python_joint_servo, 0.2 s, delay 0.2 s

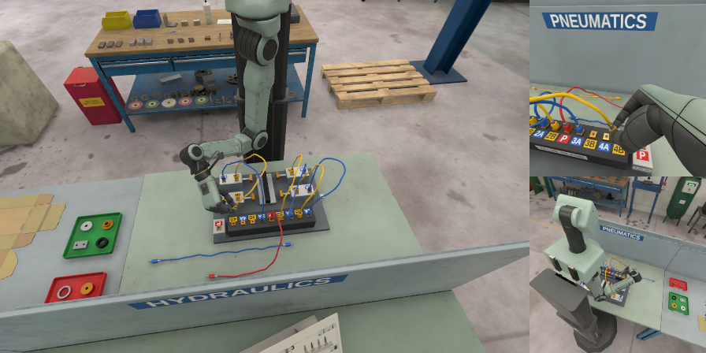R joints 42 0 117 49 -102 -16, 462 -91 172, -3 55 -83, 100 5 0, 0, tips 19 43 148, 22 69 150, 8 55 75, -14 52 67. Torso joints 744. Base. Camera 973 75 1033, -62 -4 -79, -5 100 -1
arm.servo_j([0.733, -0.001, 2.046, 0.853, -1.776, -0.283])
arm.gripper.move(0.000)
arm.move_thumb(0.019, 0.043, 0.148)
arm.move_index(0.022, 0.069, 0.150)
arm.move_middle(0.008, 0.055, 0.075)
arm.move_ring(-0.014, 0.052, 0.067)
torso.move(0.744)
base.move(0.000, 0.000, 0.000)

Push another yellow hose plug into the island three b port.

arm.servo_j([0.658, 0.015, 1.782, 1.081, -1.742, -0.266])
arm.move_thumb(0.027, 0.080, 0.130)
arm.move_index(0.029, 0.033, 0.131)
